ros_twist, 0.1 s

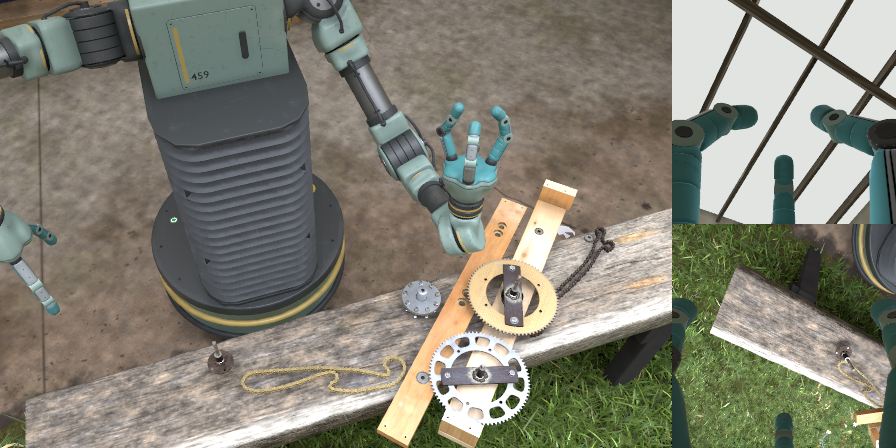R 439 -400 343, 0 0 -100, 0 100 0, 142, tips 0 -82 147, 71 41 147, -71 41 147. L 492 346 529, -19 3 98, -86 -49 -15, 50, tips 0 33 147, 28 -16 146, -28 -17 146. Camera 1134 -75 1196, -60 18 -78, 29 96 -1

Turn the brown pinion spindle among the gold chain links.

right_twist: {linear: {x: 0.000, y: 0.000, z: 0.000}, angular: {x: 0.00, y: 0.00, z: 0.00}}
right_gripper: {position: 0.142}
right_thumb: {thumb_x: 0.000, thumb_y: 0.000, thumb_z: 0.000}
right_index: {index_x: 0.000, index_y: 0.000, index_z: 0.000}
right_middle: {middle_x: 0.000, middle_y: 0.000, middle_z: 0.000}
left_twist: {linear: {x: 0.112, y: -0.324, z: -0.178}, angular: {x: 1.51, y: 0.15, z: 1.18}}
left_gripper: {position: 0.050}
left_thumb: {thumb_x: 0.000, thumb_y: 0.000, thumb_z: 0.000}
left_index: {index_x: 0.000, index_y: 0.000, index_z: 0.000}
left_middle: {middle_x: 0.000, middle_y: 0.000, middle_z: 0.000}
